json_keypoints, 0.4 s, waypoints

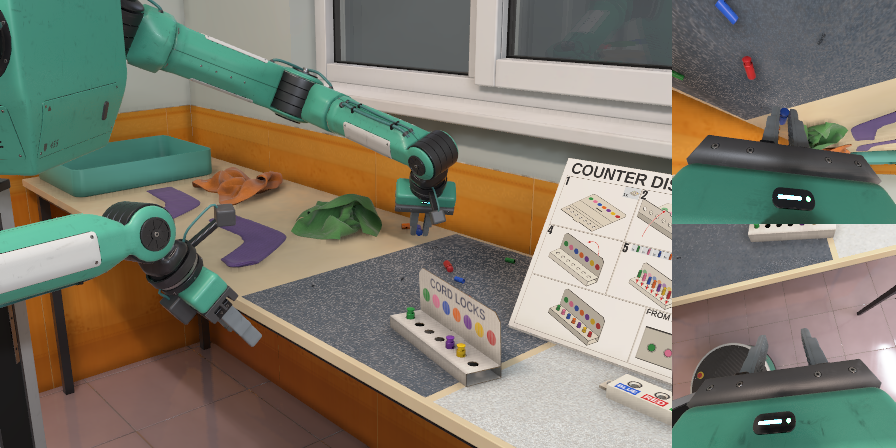R 443 -190 113, 42 46 -78, 74 -68 0, 49. L 633 378 86, -15 54 -83, -98 -15 8, 13. Camera 767 -1111 552, -19 94 -29, 98 19 -2
{"right": {"points": [393.0, -244.8, 207.0, 417.9, -166.1, 113.2, 469.0, -213.1, 113.1]}, "left": {"points": [651.2, 313.5, 185.6, 617.0, 375.2, 87.2, 649.4, 380.2, 84.6]}}

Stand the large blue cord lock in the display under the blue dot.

{"right": {"points": [393.3, -244.6, 207.2, 418.3, -166.0, 113.3, 469.4, -213.0, 113.3]}, "left": {"points": [638.8, 270.1, 223.5, 622.3, 342.7, 128.2, 649.1, 331.9, 120.0]}}
